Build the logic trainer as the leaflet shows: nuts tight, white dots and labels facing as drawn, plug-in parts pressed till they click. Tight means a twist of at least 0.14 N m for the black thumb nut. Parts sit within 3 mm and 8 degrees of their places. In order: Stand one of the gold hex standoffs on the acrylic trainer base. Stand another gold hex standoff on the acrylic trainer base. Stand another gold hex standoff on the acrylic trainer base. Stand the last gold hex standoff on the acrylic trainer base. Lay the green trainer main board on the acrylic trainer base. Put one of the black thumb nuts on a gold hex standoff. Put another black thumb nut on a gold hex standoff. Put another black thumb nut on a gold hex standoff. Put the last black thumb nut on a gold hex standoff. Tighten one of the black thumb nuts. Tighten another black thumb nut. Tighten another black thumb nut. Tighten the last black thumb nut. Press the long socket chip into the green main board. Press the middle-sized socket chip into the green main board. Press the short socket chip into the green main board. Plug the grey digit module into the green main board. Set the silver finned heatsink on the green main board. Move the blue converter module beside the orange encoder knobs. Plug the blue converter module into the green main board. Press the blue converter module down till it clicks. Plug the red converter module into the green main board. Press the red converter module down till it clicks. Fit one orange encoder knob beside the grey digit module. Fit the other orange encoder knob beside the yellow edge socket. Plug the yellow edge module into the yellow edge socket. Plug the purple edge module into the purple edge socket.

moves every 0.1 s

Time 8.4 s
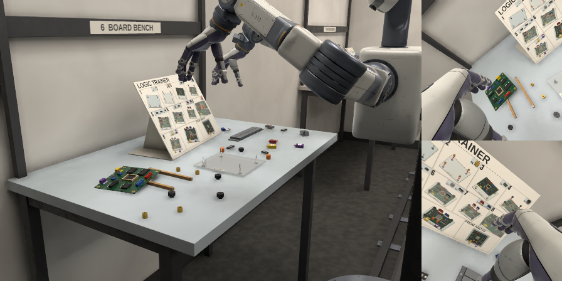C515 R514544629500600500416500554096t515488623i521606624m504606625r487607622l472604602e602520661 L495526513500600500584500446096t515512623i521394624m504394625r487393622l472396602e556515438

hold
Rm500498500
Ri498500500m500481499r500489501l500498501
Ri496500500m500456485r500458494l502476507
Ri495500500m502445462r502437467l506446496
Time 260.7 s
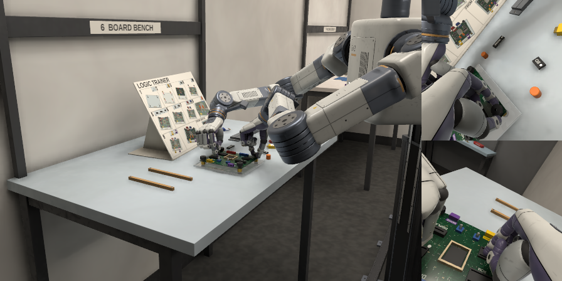C515 R502596564507593463448472419000t521544580i518542622m506543575r490540566l478539560e577554644 L536595565500600500568500427006t511469624i520441625m507455569r490458562l479460556e545554464

Lt499485497i502513496
Ri500496499 Lt501485497i501513496
Lt502486498i499513496
Ri501494497 Lt497498500i503502500
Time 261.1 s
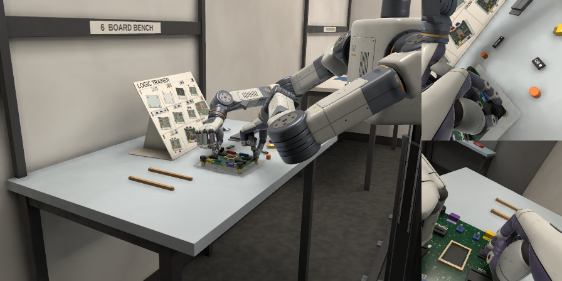C515 R502596564507593463448472419000t521544580i518542622m506543575r490540566l478539560e577554644 L536595565500600500568500427000t506464624i526443625m507455569r490458562l479460556e545554464

Lt495501500i504499500
Lt495502500i504498500
L498502501t499504500i500496500
Lt506507500i494494500
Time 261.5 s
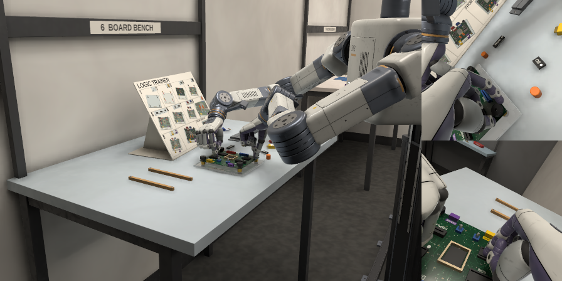C515 R502596563508593463448472419000t521544580i518541621m506543575r490540566l478539560e577554644 L536595565500600500568500427003t501466625i530441625m507455569r490458562l479460556e545554464

Ri501494498 Lt513507500i489493500
Ri501494497 Lt514506500i488495500
Lt509500499i492501499
Ri501493496 Lt504493498i497508498
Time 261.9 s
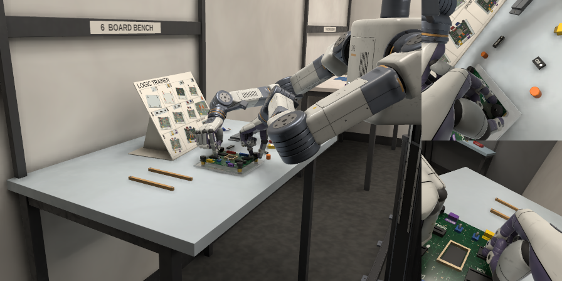C515 R501596564507593463448472419000t521544580i520541622m506543575r490540566l478539560e577554644 L536595565500600500568500427013t516473624i517435625m507455569r490458562l479460556e545554464

Ri501492496 Lt501487497i500513497
Ri501493497 Lt498486497i501513497
Ri502492497
Li503511497
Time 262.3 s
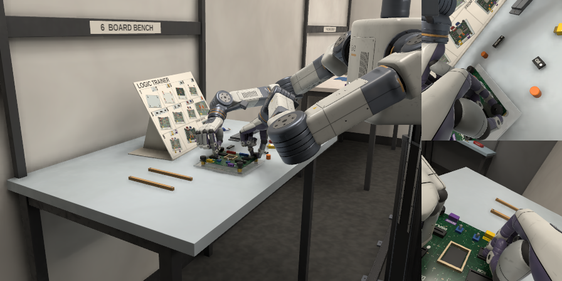C515 R502596563508593464448472419000t521544580i518540622m506543575r490540566l478539560e577554644 L536595565500600500568500427007t514469624i516440625m507455569r490458562l479460556e545554464

Ri501496498 Lt499487497
Ri500496498 Lt498486497i504511496
Ri500497498 Lt498485497i504512496
Ri499498498 Li504513496
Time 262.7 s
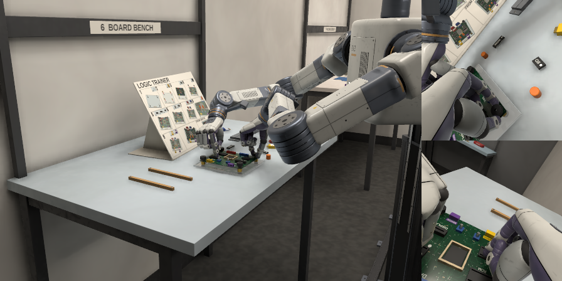C515 R502596564508593464448473419000t521543581i518542622m506543575r490540566l478539560e577554644 L536595565500600500568500427005t510468624i521441625m507455569r490458562l479460556e545554464

Ri499499499 Lt500485498
Li500513496
Ri500496498 Lt497497500i502502500
Ri499497499 Lt496500500i503500500
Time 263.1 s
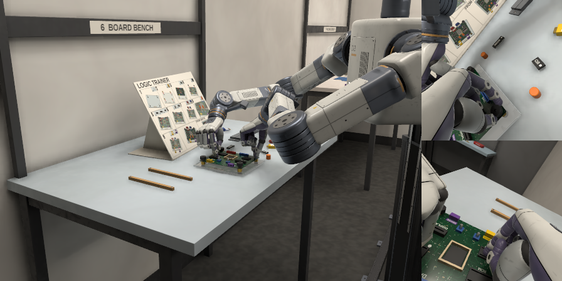C515 R502596564508593463449472419000t521544580i518542622m506543575r490540566l478539560e577554644 L536595565500600500568500427000t504464624i527444625m507455569r490458562l479460556e545554464

Lt495502500i504498500
Ri500497498 Lt498503500i502497500
Ri499498499 Lt504506500i497494500
Lt511508500i490493500
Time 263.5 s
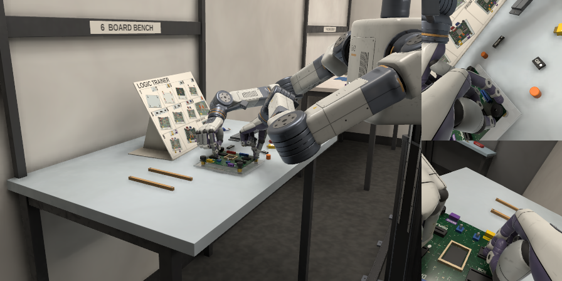C515 R502596564508593463448472419000t521544580i518542622m506543575r490540566l478539560e577554644 L536595565500600500568500427005t502467625i529440625m507455569r490458562l479460556e545554464

Lt514507500i487494500
Lt511502500i490498500
Ri499499499 Lt506495499i495505499
Lt503489498i500512498
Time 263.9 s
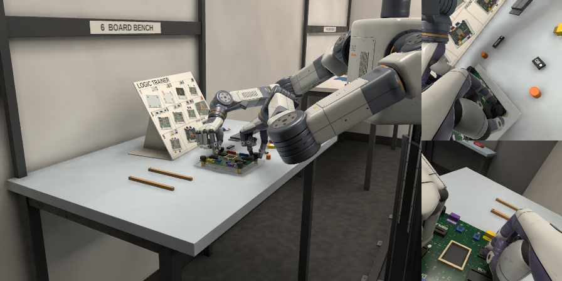C515 R502596564508593463448472419000t521544580i518542622m506543575r490540566l478539560e577554644 L536595565500600500568500427011t516472625i516436625m507455569r490458562l479460556e545554464

Lt501486497i501514497
Lt498487497i502511497
hold
Lt498487497i503511496
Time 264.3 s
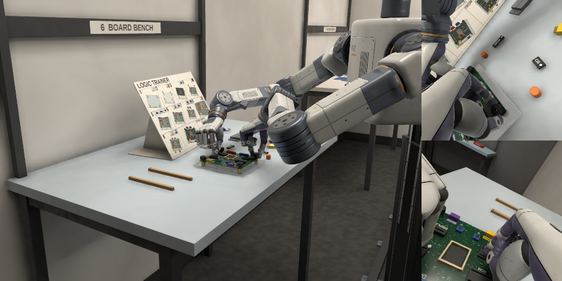C515 R502596564508593463448472419000t521544580i518542622m506543575r490540566l478539560e577554644 L536595565500600500568500427007t514469625i516440625m507455569r490458562l479460556e545554464

Lt498487497i504511496
Ri499498499 Lt498486497i504512496
Lt499485497i504512496
Ri499497499 Lt500485497i502513496
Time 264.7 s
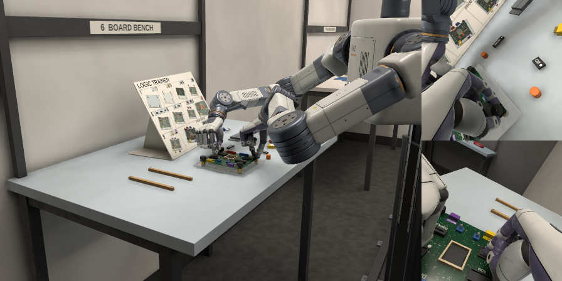C515 R502596564508593463448472419000t521544580i518542622m506543575r490540566l478539560e577554644 L536595565500600500568500427004t509468625i523441625m507455569r490458562l479460556e545554464

Lt501485497i500513496
Ri500497499 Li498513496
Lt497499500i503501500
Ri499498499 Lt495502500i504498500
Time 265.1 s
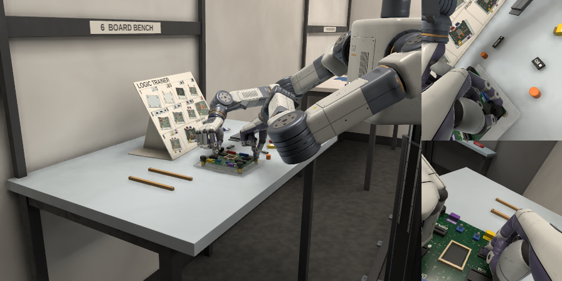C515 R502596564508593463448472419000t521544580i518542622m506543575r490540566l478539560e577554644 L536595565500600500568500427000t504464624i527444625m507455569r490458562l479460556e545554464

hold
Ri499499499 Lt500505500i499495500
Lt508507500i493493500
Lt513507500i488493500
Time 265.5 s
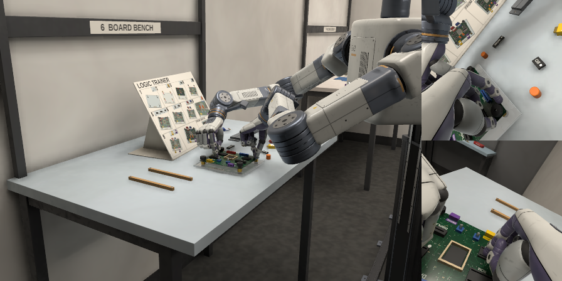C515 R502596564508593463449472419000t521544580i518542622m506543575r490540566l478539560e577554644 L536595565500600500568500427007t504469624i527439625m507455569r490458562l479460556e545554464

Lt513505500i488496500
Lt508499499i493502499
Lt504491498i498509498
Lt501486497i501514497
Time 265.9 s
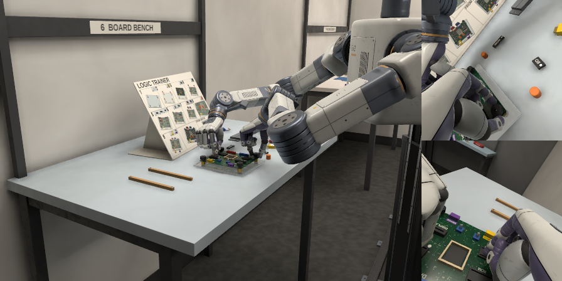C515 R502596564508593463448472419000t521544580i518542622m506543575r490540566l478539560e577554644 L536595565500600500568500427010t516471624i516438624m507455569r490458562l479460556e545554464

Lt498487497i501512497
Ri499498499 Li502511497
Lt498488498i503511497
Ri499497499 Lt498487497i504511496
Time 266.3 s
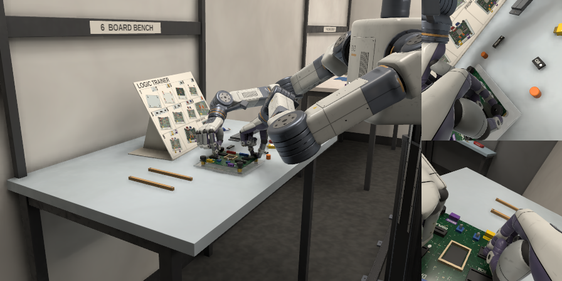C515 R502596564508593463448472419000t521544580i518542622m506543575r490540566l478539560e577554644 L536595565500600500568500427007t514470624i517441625m507455569r490458562l479460556e545554464

Ri500497499 Lt498486497i504512496
Lt498485497i503512496
Lt499485497i502513496
Ri499498499 Lt501485498i501513497
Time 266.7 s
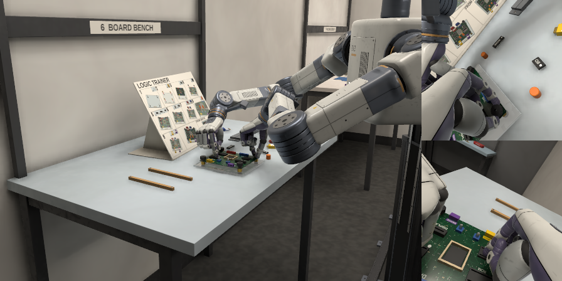C515 R502596564508593463448472419000t521544580i518542622m506543575r490540566l478539560e577554644 L536595565500600500568500427004t508467624i523442625m507455569r490458562l479460556e545554464

Lt502485498
Ri499499499 Lt497497500i503502500
Lt496500500i504500500
Lt495502499i505498499
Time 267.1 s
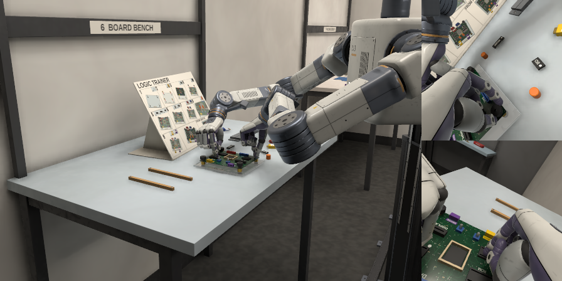C515 R502596564508593463448472419000t521544580i518542622m506543575r490540566l478539560e577554644 L536594565500600500568500427000t503465625i528443626m507455569r490458562l479460556e545554464

Lt499504499i502497499
Lt505507500i496494500
Lt511508500i489493500
Ri499498499 Lt514506500i487494500
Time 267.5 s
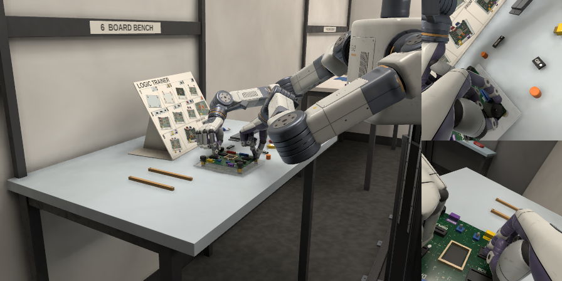C515 R502596564508593463448472419000t521544580i518542622m506543575r490540566l478539560e577554644 L536595565500600500568500427010t507471624i525437625m507455569r490458562l479460556e545554464

Lt510501500i490499500
Ri500497499 Lt505494499i496506499
Lt502487498i500513498
Ri500497499 Lt501486497i502514497
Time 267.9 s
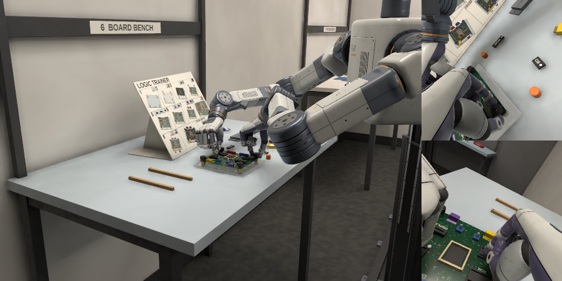C515 R502596564508593463448472419000t521544580i518542622m506543575r490540566l478539560e577554644 L536595565500600500568500427008t516470624i516440625m507455569r490458562l479460556e545554464

Lt498487497i502511497
hold
Lt498487497i503511496
Ri499498499 Lt498486497i504512496
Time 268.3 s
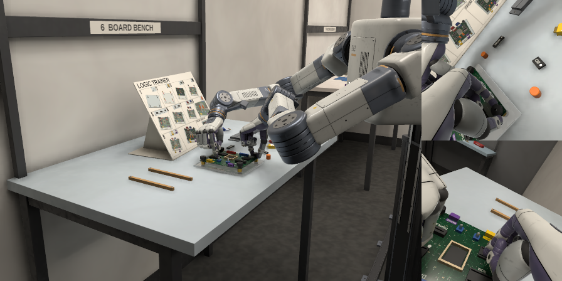C515 R502596564508593463448472419000t521544580i518542622m506543575r490540566l478539560e577554644 L536595565500600500568500427007t514469624i517440625m507455569r490458562l479460556e545554464

Ri499499499 Lt498486497i504512496
Lt499485497i503513496
Lt500485497i502513496
Lt501485498i500513496
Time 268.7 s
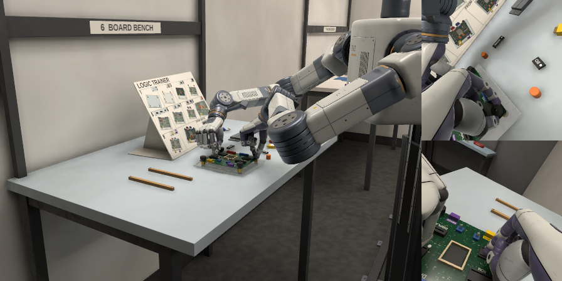C515 R502596564508593463448472419000t521544580i518542622m506543575r490540566l478539560e577554644 L536595565500600500568500427003t507466624i524442625m507455569r490458562l479460556e545554464

Li498513496
Lt497499500i503500500
Ri499498499 Lt496502500i505498500
Ri500497499 Lt497503500i504497500
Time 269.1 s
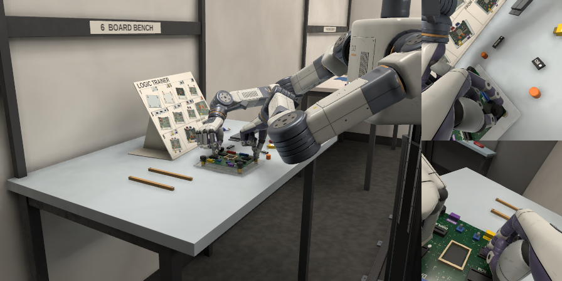C515 R502596564508593463448472419000t521544580i518542622m506543575r490540566l478539560e577554644 L536595565500600500568500427000t503464625i529443625m507455569r490458562l479460556e545554464

Lt502506500i498495500
Lt509508500i491493500
Lt513507500i487493500
Lt512503499i489497499
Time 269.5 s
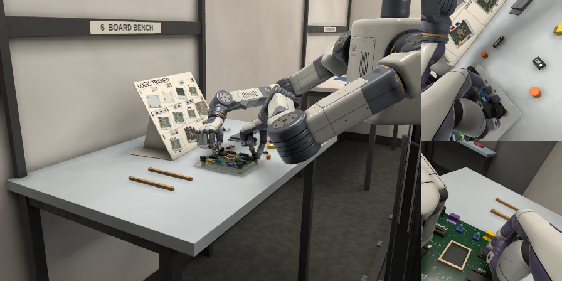C515 R502596564508593463448472419000t521544580i518542622m506543575r490540566l478539560e577554644 L536595565500600500568500427012t510472625i522436625m507455569r490458562l479460556e545554464

Lt507497499i494504499
Ri499498499 Lt503490498i499510498
Lt501486497i501514497
Ri499499499 Lt498487497
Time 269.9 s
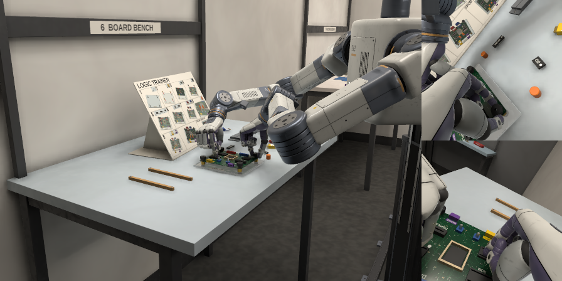C515 R502596564508593464448472419000t521544580i518542622m506543575r490540566l478539560e577554644 L536595565500600500568500427007t516470624i516440625m507455569r490458562l479460556e545554464

Li502511497
Lt498488497i503511496
Lt498487497i504511496
Lt498486497i504512496
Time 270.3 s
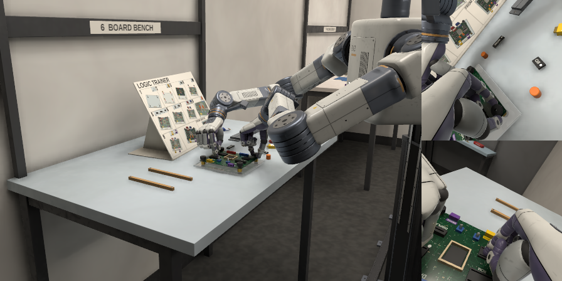C515 R502596564508593463448472419000t521544580i518542622m506543575r490540566l478539560e577554644 L536595565500600500568500427007t512469624i518441625m507455569r490458562l479460556e545554464

Lt499485497i504512496
Ri500498499 Lt500485497i503513496
Ri500497499 Lt501485498
Lt502486498i498513496
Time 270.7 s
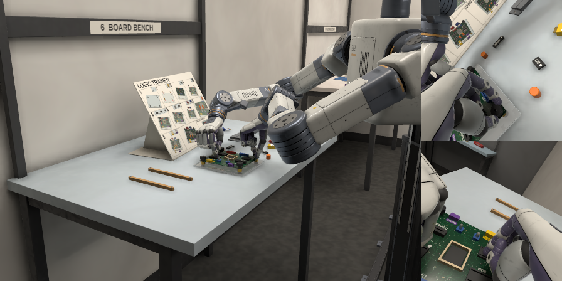C515 R502596564508593463448472419000t521544580i518542622m506543575r490540566l478539560e577554644 L536595565500600500568500427001t506465624i526443625m507455569r490458562l479460556e545554464

Ri500496499 Lt497498500i502501500
Lt496501500i504499500
Lt496502500i504498500
Ri500497498 Lt499504500i500496500
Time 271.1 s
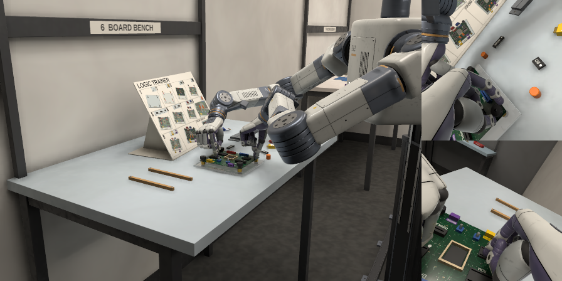C515 R502596564508593464448472419000t521544580i518542622m506543575r490540566l478539560e577554644 L536595565500600500568500427001t502465624i530443625m507455569r490458562l479460556e545554464

Ri500497498 Lt506507500i494493500
Ri499499499 Lt512508500i488493500
Ri498501500 Lt513506500i487495500
Lt509500499i492501499
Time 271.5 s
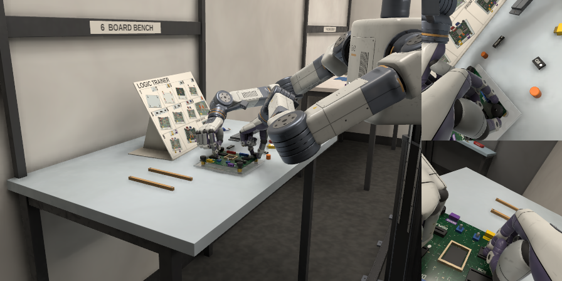C515 R502596564508593463448472419000t521544580i518542622m506543575r490540566l478539560e577554644 L536595565500600500568500427013t512473625i519435625m507455569r490458562l479460556e545554464

Lt504492499i497508499
Ri499500500 Lt502487498i501513498
Lt499487497i502513497
Ri499499499 L498502501t498487497
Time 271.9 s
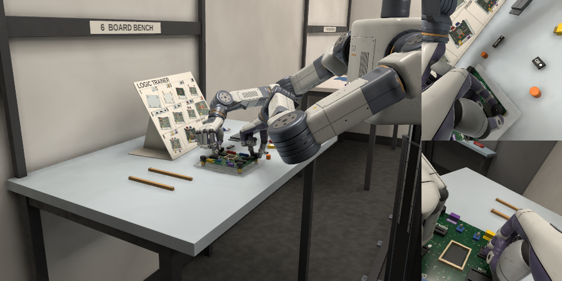C515 R502596564508593463449472419000t521544580i518543622m506543575r490540566l478539560e577554644 L536595565500600500568500427007t515470625i516440625m507455569r490458562l479460556e545554464

Ri499499499
Ri499498499 Lt498487497i503511496
Ri499499500 Lt498486497i504512496
Li504512496
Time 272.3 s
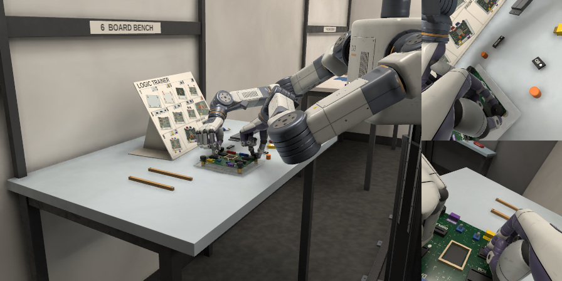C515 R502596564508593463448472419000t521544580i518543622m506543575r490540566l478539560e577554644 L536595565500600500568500427006t512469625i519441625m507455569r490458562l479460556e545554464

Ri500497499 Lt499485497i503513496
Lt500485497i502513496
Ri500496498 Li500513496
Lt497497500i503503500
